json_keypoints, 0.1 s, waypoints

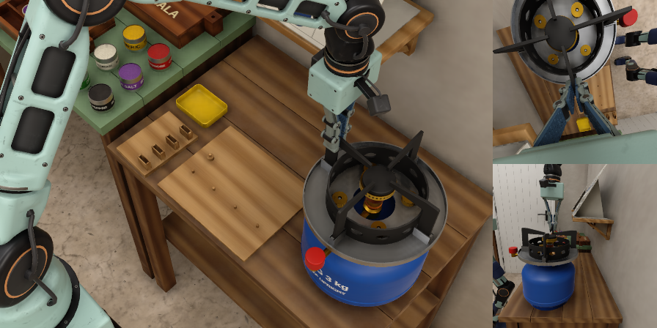R 550 -111 307, 0 0 -100, -100 -5 0, 4. Camera -5 -518 1214, 38 43 -82, 73 -68 -2
{"arm": {"points": [549.9, -110.7, 427.4, 562.1, -110.4, 307.4, 537.8, -111.5, 307.4]}}

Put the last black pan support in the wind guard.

{"arm": {"points": [550.2, -111.6, 421.4, 560.0, -110.5, 301.4, 540.0, -111.4, 301.4]}}
